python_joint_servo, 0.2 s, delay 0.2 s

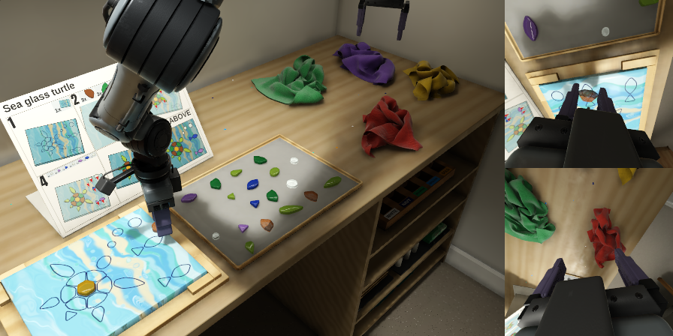R joints -50 -2 4 142 49 -92 17, 130 -320 255, 0 0 -100, -94 -34 0, 94. L joints -17 60 -30 96 -43 -33 -37, 216 420 75, 0 0 -100, -85 53 0, 37. Torso joints 761. Base. Camera -329 829 708, 49 -63 -61, -79 -61 -1
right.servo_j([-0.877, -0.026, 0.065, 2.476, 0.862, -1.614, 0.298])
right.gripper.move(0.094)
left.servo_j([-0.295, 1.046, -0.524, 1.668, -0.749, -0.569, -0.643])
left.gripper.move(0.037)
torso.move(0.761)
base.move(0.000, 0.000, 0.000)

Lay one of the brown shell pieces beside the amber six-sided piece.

right.servo_j([-0.878, -0.025, 0.064, 2.476, 0.861, -1.613, 0.300])
left.servo_j([-0.294, 1.135, -0.512, 1.468, -0.706, -0.345, -0.805])
left.gripper.move(0.023)
